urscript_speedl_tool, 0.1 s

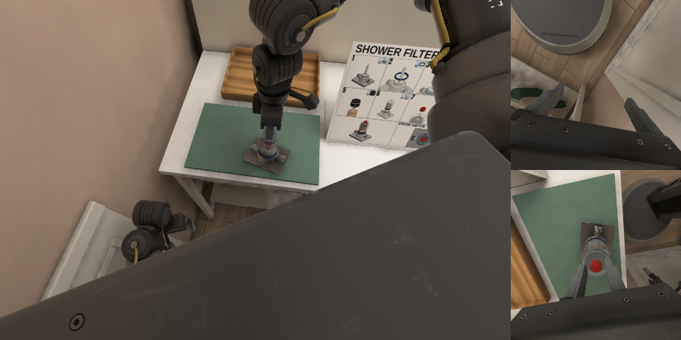R 39 478 354, 0 100 0, -9 0 -100, 32. L -279 774 132, -3 100 -5, -97 -4 -22, 110. Camera 1439, 0 90 44, 100 0 0

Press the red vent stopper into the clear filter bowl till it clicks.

speedl(in_tool([0.001, 0.008, -0.129, 0.00, 0.00, 0.00]), a=5) # right
rq_move(92) # right
speedl(in_tool([0.000, 0.000, 0.000, 0.00, 0.00, 0.00]), a=5) # left
rq_move(0) # left
